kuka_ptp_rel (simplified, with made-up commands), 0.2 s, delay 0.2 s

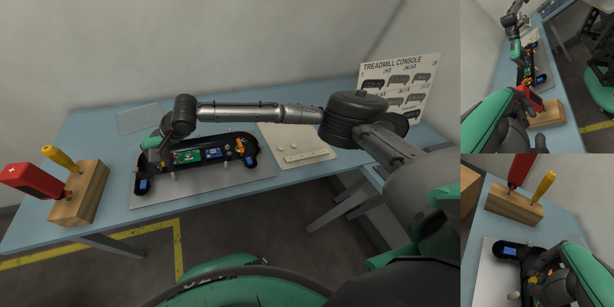R joints 78 25 -86 102 62 -54 21, 444 93 100, -1 0 -100, 51 86 0, 5, tips 15 37 124, 24 57 125, 6 56 125, -10 41 59, -21 40 53. L joints 43 108 -45 98 141 -78 -87, 342 460 223, -1 0 -100, -26 97 0, 16, tips 17 -25 107, 17 -68 108, 6 -43 74, -10 -41 66, -21 -39 59. Torso joints 274. Base. Head -15 47. Camera 117 -20 515, 59 -18 -79, -25 -97 2

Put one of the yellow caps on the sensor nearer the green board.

R: PTP_REL {A1 -1.28, A2 -4.46, A3 -0.88, A4 -4.07, A5 -2.12, A6 0.76, A7 1.10}
R: GRIP(0.0)
L: PTP_REL {A1 0.01, A2 0.03, A3 0.16, A4 0.16, A5 -0.06, A6 0.01, A7 0.22}
L: GRIP(15.3)
